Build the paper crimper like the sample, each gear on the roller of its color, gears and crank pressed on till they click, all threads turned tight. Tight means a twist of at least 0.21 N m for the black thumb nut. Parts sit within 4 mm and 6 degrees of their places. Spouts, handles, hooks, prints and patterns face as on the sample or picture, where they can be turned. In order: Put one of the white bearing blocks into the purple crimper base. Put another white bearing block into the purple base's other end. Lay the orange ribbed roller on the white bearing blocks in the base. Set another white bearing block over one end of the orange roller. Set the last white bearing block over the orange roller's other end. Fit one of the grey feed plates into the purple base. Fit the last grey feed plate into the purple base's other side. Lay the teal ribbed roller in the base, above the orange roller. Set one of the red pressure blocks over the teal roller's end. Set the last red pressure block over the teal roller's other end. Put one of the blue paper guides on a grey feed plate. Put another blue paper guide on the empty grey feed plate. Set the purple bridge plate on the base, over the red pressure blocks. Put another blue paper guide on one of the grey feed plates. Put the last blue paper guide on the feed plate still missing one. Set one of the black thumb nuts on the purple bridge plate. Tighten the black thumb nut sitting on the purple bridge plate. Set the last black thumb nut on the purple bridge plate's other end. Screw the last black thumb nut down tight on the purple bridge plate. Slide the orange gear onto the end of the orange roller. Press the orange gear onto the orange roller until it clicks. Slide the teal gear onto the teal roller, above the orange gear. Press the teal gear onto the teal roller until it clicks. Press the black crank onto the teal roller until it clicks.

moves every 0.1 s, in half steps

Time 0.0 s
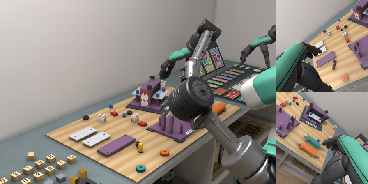C521 R631608621500600500419500559096t515488623i521606624m504606625r487607622l472604602e693630592 L539604553500600501581500441096t515512623i521394624m504394625r487393622l472396602e536587462

hold
L495502495
L485506487500502500500
L470512472500504500500
R500498498 L455518458500506500500
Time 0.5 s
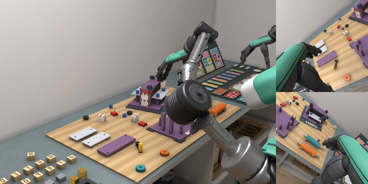C521 R631608621500600499419500559096t515488623i521606624m504606625r487607622l472604602e693630592 L535606550500600501580501440096t515512623i521394624m504394625r487393622l472396602e533588459

L440524447500508500500
L430528439500510500500e464532426
L427530433500510500500
L427532431500510500500
L425532432498510500500
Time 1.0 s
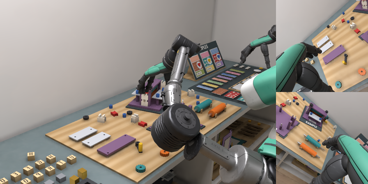C521 R631608621500600499419500559096t515488623i521606624m504606625r487607622l472604602e693630592 L517614534500600501574501433096t515512623i521394624m504394625r487393622l472396602e524597441

L425530432498510500500
L425530434500510500500e490540431
L425532434500510500500e496538431
L425532432500510500500
L427532431498510498500
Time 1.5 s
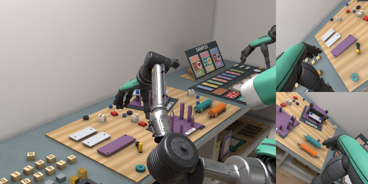C521 R631608621500600499419500559096t515488623i521606624m504606625r487607622l472604602e693630592 L498622517500600500568500427096t515512623i521394624m504394625r487393622l472396602e522608423

L430528437498510500500
L437526444500508500500
L450520455500506500500
L465514468500504500500
L480508484
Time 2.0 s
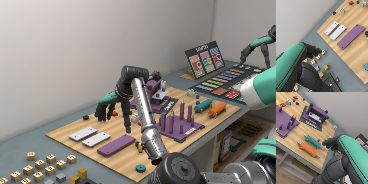C521 R631608621500600500419500559096t515488623i521606624m504606625r487607622l472604602e693630592 L484627505500600500563500423096t515512623i521394624m504394625r487393622l472396602e522616414

L493502493500502500500
hold
hold
hold
B500498501
B500494503
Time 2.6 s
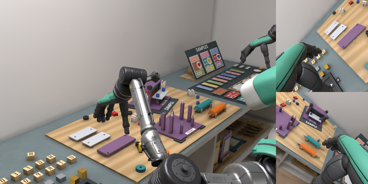C521 R631608621500600500419500559096t515488623i521606624m504606625r487607622l472604602e693630592 L484628505500600500563500422096t515512623i521394624m504394625r487393622l472396602e522617414

B500487506
B501479510
B501472513
B501465516
B501460518
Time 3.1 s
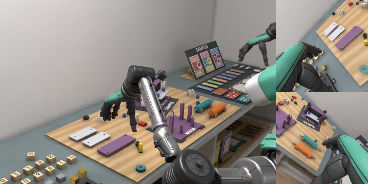C521 R632608631500600500417500555096t515488623i521606624m504606625r487607622l472604602e695630603 L490628509500600500566500425096t515512623i521394624m504394625r487393622l472396602e531617419

B502454521
B502449524
B502444527
B503440528
B503437529
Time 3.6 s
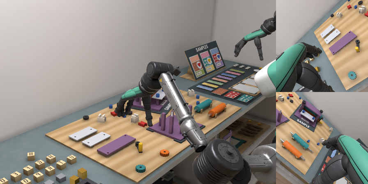C521 R633608653500600500412500547096t515488623i521606624m504606625r487607622l472604602e698630630 L502627519500600500573500431096t515512623i521394624m504394625r487393622l472396602e550617432

B503434531
L500500502 B503431533
B504430533
B504429533
B504429533
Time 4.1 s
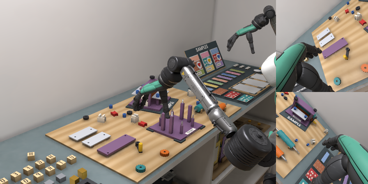C521 R630608682500600500407500537096t515488623i521606624m504606625r487607622l472604602e698630665 L517627533500600500580500440096t515512623i521394624m504394625r487393622l472396602e574616452

B503429533
B503431532
B503434531
B503437530
B503440528
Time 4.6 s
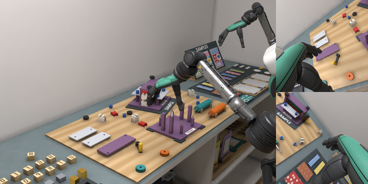C521 R625608709500600499404500526096t515488623i521606624m504606625r487607622l472604602e694630700 L529627548500600500586500449096t515512623i521394624m504394625r487393622l472396602e595616474

B502443526
B502448524
B502453522
B502459520
B501465517
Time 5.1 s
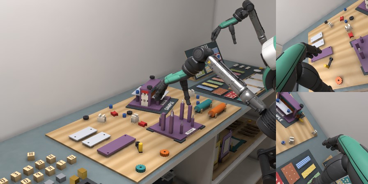C521 R620608728500600499402500518096t515488623i521606624m504606625r487607622l472604602e688630726 L536627560500600500590500457096t515512623i521394624m504394625r487393622l472396602e609616492

B501472513
B500478510
B500485507
B500492504
hold
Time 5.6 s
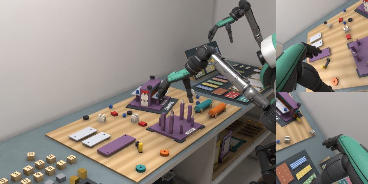C521 R618608734500600499401500516096t515488623i521606624m504606625r487607622l472604602e686630736 L539627564500600500591500459096t515512623i521394624m504394625r487393622l472396602e614616499

hold
hold
hold
hold
hold
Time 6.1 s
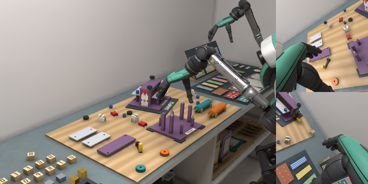C521 R617608734500600500401500516096t515488623i521606624m504606625r487607622l472604602e686630736 L539628564500600500591500459096t515512623i521394624m504394625r487393622l472396602e614616499

hold
R498500498
R490508500502494502500t500506501i500494501m500494500r500494500l500496502
R478518503502488502500t500511501i500489501m500488500r500488500l500491504
R460532504505480503500t500511501i500488501m500488500r500488500
R446544505507474503500t500512500i500488500m500488500r500488500
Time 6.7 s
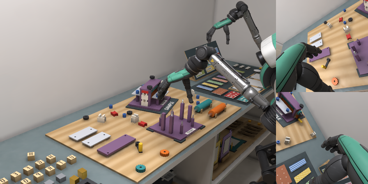C521 R613612734499600501400499508082t515498624i521595626m504596625r488596622l472597606e685632736 L539627564500600500591500459096t515512623i521394624m504394625r487393622l472396602e614616499

R438552505509470504500t500512500i500489500m500488500r500488500l501494503
R434554506509468504500t500512500i500489500m500488500r500488500l501490503
R434554506507468507500t500513500i500489500m500488500r500488500l501485502
R432554508507468507500t500511500i500489500m500488500r500489500l500486501
R432554508509466506500t500504500i500498500m500499500r500495500l500493500
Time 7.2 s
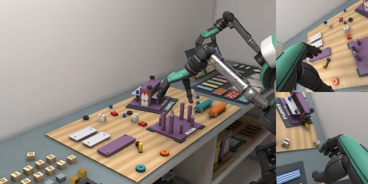C521 R596625736494600508402496480046t515516624i521577626m504577625r488578622l473580609e684633736 L539628564500600500591500459096t515512623i521394624m504394625r487393622l472396602e614616499

R432554506509466506500t502522496i500488498m500494499r500496500l500495500
R432554506509466506500t500501500i500497500m500497500l500497500
R432554506509468506500t500505499i500495499m500496499
R432554506509468506500t499493501i500503500m500499500
R432554506507466507500i500502500
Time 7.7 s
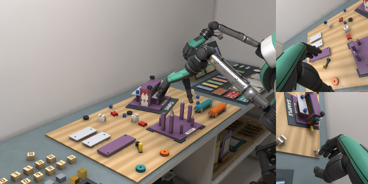C521 R578639738487598513412495452032t515524624i521571625m504573625r488574622l473575609e682619734 L539627564500600500591500459096t515512623i521394624m504394625r487393622l472396602e614616499

R432556508507466507500
R432556508507466507500
R432554506509466506500
R430554506509466506500
R430554506509468506500
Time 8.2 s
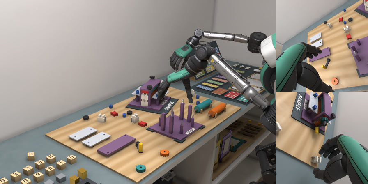C521 R561653740479596515431496428036t515522624i521573625m504573625r488574622l473575609e665610731 L539628564500600500591500459096t515512623i521394624m504394625r487393622l472396602e614616499

R432554506507468507500
R434552506507468505500e412534477
R440550504507470505500e412546477
R454542503507476505500
R467530501505484503500
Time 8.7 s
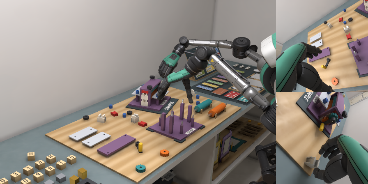C521 R544666741471595515452499413036t515522624i521573625m504573625r488574622l473575609e643618725 L539628564500600500591500459096t515512623i521394624m504394625r487393622l472396602e614616499

R484512499502492502500
hold
hold
hold
hold
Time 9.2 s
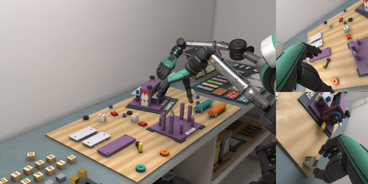C521 R542667741470594515455499411036t515522624i521573625m504573625r488574622l473575609e640619723 L539628564500600500591500459096t515512623i521394624m504394625r487393622l472396602e614616499

hold
R498508498
R495518497500500502500
R493530495
R495534497
R498532498
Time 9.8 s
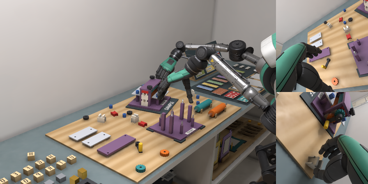C521 R541673741469594515455499411036t515522624i521573625m504573625r488574622l473575609e639621724 L539628564500600500591500459096t515512623i521394624m504394625r487393622l472396602e614616499

R500524500t500502500i500498500m500498500r500497500l500498500
R500514500t500507500i500493500m500492500r500491500l500492500
Rt500502500i500497500m500498500r500495500l500495500
Rt500506499i500498500m500499500r500496500l500495500
Rt500500501i500499500m500498500r500498500
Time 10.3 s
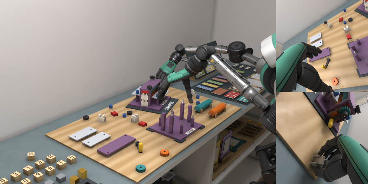C521 R541676741469594515455499411028t515526624i521569625m504569625r488567622l472569609e639623724 L539628564500600500591500459096t515512623i521394624m504394625r487393622l472396602e614616499

Rt500502500i500496500m500496500r500495500l500495500
R500500500t500502500m500496500r500496500
Rt500505500i500496500m500496500
Rt500504500i500497500
Rt500502500i500499500m500499500r500498500l500498500
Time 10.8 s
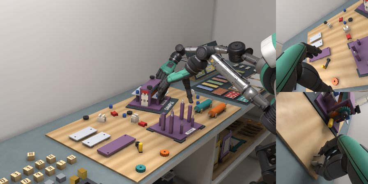C521 R541676741469594515455499411020t515529625i521564625m504564625r488562622l472564609e639623724 L539628564500600500591500459096t515512623i521394624m504394625r487393622l472396602e614616499

Rt501510497i500495499m500498499
Rt502518494i500491497m500496498r500498500l500498500
Rt502519494i499490497m500495498
Rt501519493i499488496m500492497r500498500l500498500
Rt501519494r500498500l500498500
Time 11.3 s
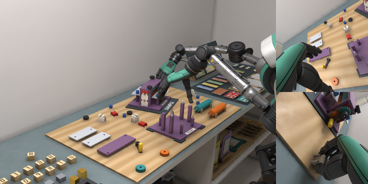C521 R541676741469594515455499411018t516531624i521564625m504564625r488560622l472561609e639623724 L539628564500600500591500459096t515512623i521394624m504394625r487393622l472396602e614616499

Ri500487496
R502496500
R502484500
R502470500
R502450489
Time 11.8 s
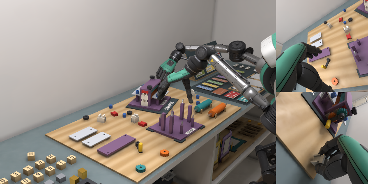C521 R541673741469594515455499411018t515531624i521564625m504564625r488559622l472560609e639622724 L539628564500600500591500459096t515512623i521394624m504394625r487393622l472396602e614616499

R503436475500502500500
R507442447500504500500
R515458423500504500500
R517470403500504500500
R517472396500506500500
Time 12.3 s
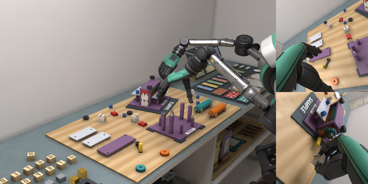C521 R544661723470594516452499412018t515531624i521564625m504564625r488559622l472560609e648614726 L539628564500600500591500459096t515512623i521394624m504394625r487393622l472396602e614616499

R517474392500506500500
R518474392500504500500
R518474392498504500500
R518474392498506500500e509460486
R517474392
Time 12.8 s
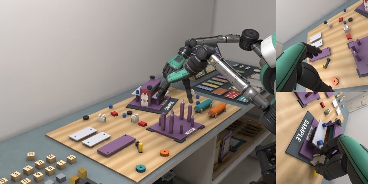C521 R548655696470594518447500415018t515531624i521564625m504564625r488559622l472560609e654605726 L539628564500600500591500459096t515512623i521394624m504394625r487393622l472396602e614616499

R517472392500504500500
R517474394500506500500
R519474394
R518474392498506498500
R518474392e484458460
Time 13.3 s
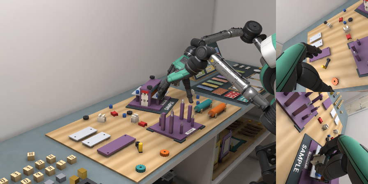C521 R552648669472594520443500418018t515531624i521564625m504564625r488559622l472560609e652593717 L539628564500600500591500459096t515512623i521394624m504394625r487393622l472396602e614617499

R518474392500506500500e479474468
R517474394500506500500e472486473
R517476394e466492472
R517474394498504500500e463494469
R518476392498506500500e458498466
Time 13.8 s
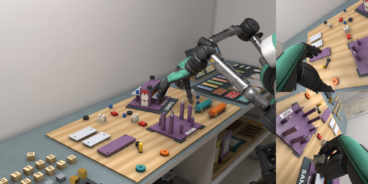C521 R556642642473594521439500420018t515531624i521564625m504564625r488559622l472560609e645588709 L539628564500600500591500459096t515512623i521394624m504394625r487393622l472396602e614616499

R517476396498506500500e452506465
R515482413500504500500e445528479
R511492436e434564495
R507498456498502500500e424604510
R502498479e443592510
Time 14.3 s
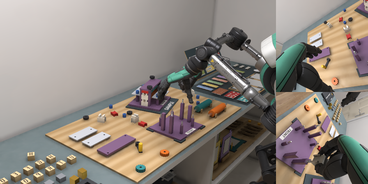C521 R559640624474594522437501422018t515531624i521564625m504564625r488559622l472560609e629600705 L539628563500600500591500459096t515512623i521394624m504394625r487393622l472396602e614616499

R499496496498502500500e475548505
R502496500
hold
hold
hold
B500501499
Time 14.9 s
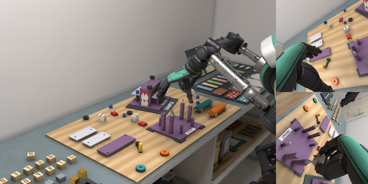C521 R559639624474594522437500423018t515531624i521564625m504564625r488559622l472560609e626606706 L539628564500600500591500459096t515512623i521394624m504394625r487393622l472396602e614616499

B500505495
B501513489
B502522482
B503530476
B503536470
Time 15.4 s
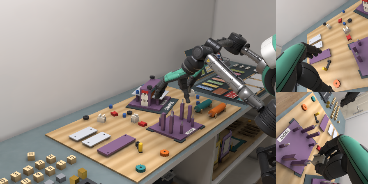C521 R558639623475594523433500426018t515531624i521564625m504564625r488559622l472560609e629606701 L535627563500600500589500455096t515512623i521394624m504394625r487393622l472396602e607616496

Rt500519494 B504543464
B505549458
B506555453
B507560449
B508565446
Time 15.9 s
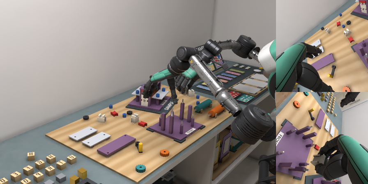C521 R555639618478594526423500437018t515531624i521563625m504564625r488559622l472560609e637606685 L523627563500600500581500442096t515512623i521394624m504394625r487393622l472396602e584616485

B508568443
B508570441
B508571439
B509572439
B509572439
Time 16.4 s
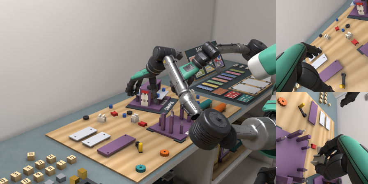C521 R549639612484594530411500454018t515531624i521563625m504564625r488559622l472560609e643606661 L506627565500600500567500426096t515512623i521394624m504394625r487393622l472396602e550616476

B509571440
B508569442
B508566445
B507562448
B506557451
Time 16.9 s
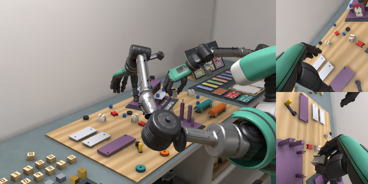C521 R541639608491594533404500473018t515531624i521563625m504564625r488559622l472560609e644606637 L490628570500600500551500414096t515512623i521394624m504394625r487393622l472396602e515616475

B505552456
R502498502 B505546461
B504539467
B503532472
B502525479
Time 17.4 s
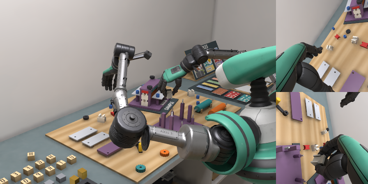C521 R536639606496594534401500486018t515531624i521563625m504564625r488559622l472560609e642606621 L481628576500600500539500408096t515512623i521394624m504394625r487393622l472396602e493616478

Rt502519493i499488496 B501517486
B501509493
hold
hold
hold
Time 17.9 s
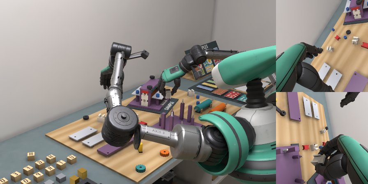C521 R536639607496594534401500489018t515531624i521563625m504564625r487559622l472560609e641606618 L479628577500600500537500407096t515512623i521394624m504394625r487393622l472396602e489616479

hold
hold
R504498501500496500500
R512498508500490500500
R521498512500482500500
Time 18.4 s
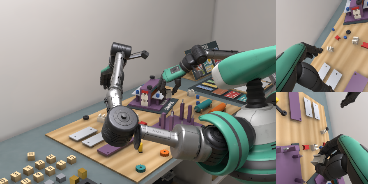C521 R536639607495594534401500486018t515531624i521563625m504564625r487559622l472560609e642606619 L479628577500600500537500407096t515512623i521394624m504394625r487393622l472396602e489616479

R530498516500474502500
R535496519500468502500
R539496522500466500500e550516506
R540496524500464500500e547512502
R540496524500464500500e545512501
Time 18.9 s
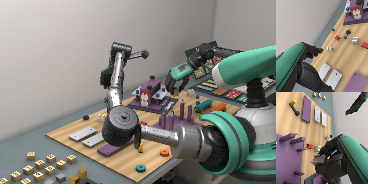C521 R545639612486594531409500459018t515531624i521563625m504564625r487559622l472560609e654611620 L479627577500600500537500407096t515512623i521394624m504394625r487393622l472396602e489616479

R540498524500462500500e539512500
R540496526500462500500e536510499
R542496524500462500500e530508498
R542500524500464500500e522512499
R537502523500464500500e520512500
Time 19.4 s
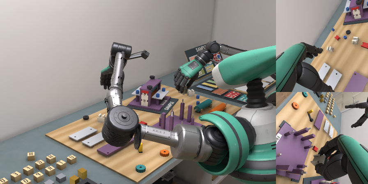C521 R555638617475594525427499432018t515531624i521563625m504564625r487559622l472560609e662614620 L479628577500600500537500407096t515512623i521394624m504394625r487393622l472396602e489617479

R534512524500468500500e514508499
R524534516500478500500e514508499
R514558507500488500500e512510500
R504556501e510504498
R502540500e506502499
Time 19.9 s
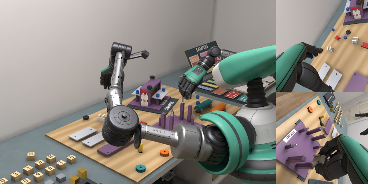C521 R560647621471594520440498420018t515531624i521563625m504564625r487559622l472560609e666616620 L479628577500600500537500407096t515512623i521394624m504394625r487393622l472396602e489616478

R502522500e502508502
R500506500e498506502
Re498502500
hold
hold
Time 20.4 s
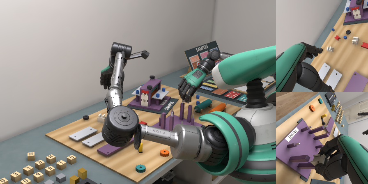C521 R560650621471594520440498420018t515531624i521563625m504564625r487559622l472560609e667617620 L479628577500600500537500407096t515512623i521394624m504394625r487393622l472396602e489617479

hold
R502504500498502500500
R502508500
R500512502498502500500
R500510502
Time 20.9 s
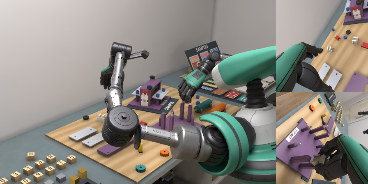C521 R560651621471594519439497421018t515531624i521563625m504564625r487559622l472560609e667618620 L479628577500600500537500407096t515512623i521394624m504394625r487393622l472396602e489617479

R500510500
R500508498e502496498
R500510498t502518494m501492497e501488496
R502508500
R502510500
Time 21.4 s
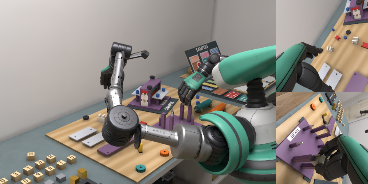C521 R560654621471594519439497421018t515531624i521563625m504564625r488559622l472560609e667616620 L479627577500600500537500407096t515512623i521394624m504394625r487393622l472396602e489616479

R500508500
R500506500
hold
hold
hold
hold
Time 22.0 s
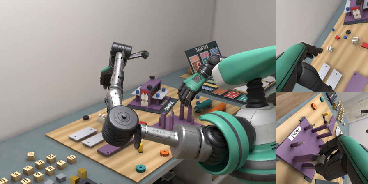C521 R560655621471594519439497421018t515531624i521563625m504564625r488559622l472560609e668617620 L479628577500600500537500407096t515512623i521394624m504394625r487393622l472396602e489616479

R500514500
R500530500
R502546498
R502554500e502506502
R502558500r500496498e502500502
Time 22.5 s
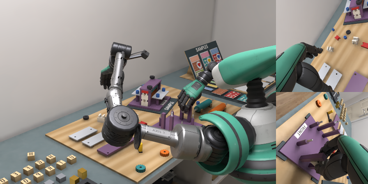C521 R560665621471594519439497421018t515531624i521563625m504564625r487559622l472560609e668619620 L479628577500600500537500407096t515512623i521394624m504394625r487393622l472396602e489616479

R500556500500502500500t501514496i499491497m500494498r500497499
R500546500t500505499i500497499m500498499r500499500
R500534500t500499500i500501500m500501500r500501501l500501500
R502518500i500502500m500502500r500502500l500502500e500498500
Rt500499500i500502500m500502500r500503500l500503500
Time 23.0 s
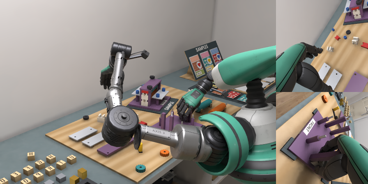C521 R560674621471594519438497422022t515529624i521565625m504566625r487561622l472562609e668620620 L479627577500600500537500407096t515512623i521394624m504394625r487393622l472396602e489617479

Rt500498500i500502500m500502500r500503500l500503500
Rt500496500i500504500m500504500r500504500l500504500
Ri500503500m500503500
Rr500506500l500506500
R500496500m500501500r500506500l500507500
